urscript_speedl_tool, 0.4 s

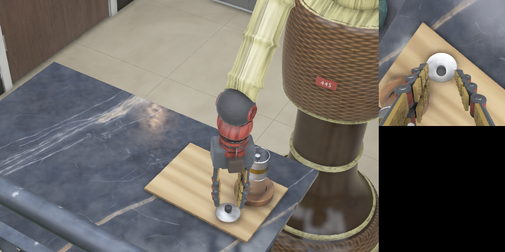R 116 1098 1021, 1 100 0, -99 1 -13, 42. Camera 1167, 1 65 76, 100 -2 0

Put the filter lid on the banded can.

speedl(in_tool([0.000, -0.001, 0.009, 0.00, 0.00, 0.00]), a=5)
rq_move(174)
